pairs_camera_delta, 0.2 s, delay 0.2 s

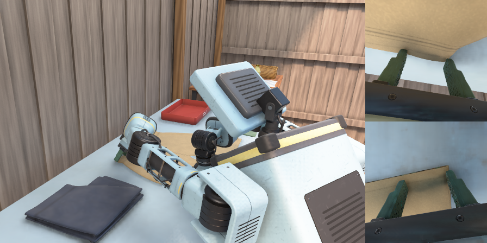R 97 265 1103, 10 95 28, -35 30 -89, 61. L -281 157 1352, -52 72 46, -37 29 -88, 58. Base. Camera 636, 4 -94 -34

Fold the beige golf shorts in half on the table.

R: position x=+0 y=+5 z=+2 rotation rx=+0.2 ry=+0.2 rz=-0.4 grip=-2 | L: position x=-1 y=+8 z=+2 rotation rx=-0.2 ry=+0.0 rz=+0.0 grip=-1 | base forward=+0 left=+0 turn_left=+0.0
